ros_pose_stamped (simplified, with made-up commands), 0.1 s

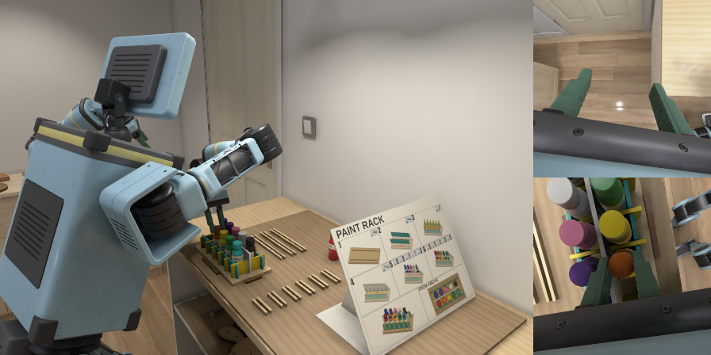R 376 -62 114, -11 -39 -91, -96 26 0, 27. L 414 396 339, 57 0 -82, -41 -86 -29, 70. Base. Camera -354 -932 651, 71 63 -30, 66 -75 -1
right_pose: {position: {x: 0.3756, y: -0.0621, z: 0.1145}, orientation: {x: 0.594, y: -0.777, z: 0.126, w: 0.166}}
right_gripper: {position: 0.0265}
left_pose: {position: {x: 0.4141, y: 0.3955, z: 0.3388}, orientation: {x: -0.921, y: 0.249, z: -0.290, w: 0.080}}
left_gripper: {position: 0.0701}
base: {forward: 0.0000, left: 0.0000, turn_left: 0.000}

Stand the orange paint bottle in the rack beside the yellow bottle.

right_pose: {position: {x: 0.3756, y: -0.0621, z: 0.1147}, orientation: {x: 0.594, y: -0.777, z: 0.126, w: 0.166}}
right_gripper: {position: 0.0415}
left_pose: {position: {x: 0.4140, y: 0.3958, z: 0.3386}, orientation: {x: -0.921, y: 0.249, z: -0.290, w: 0.080}}
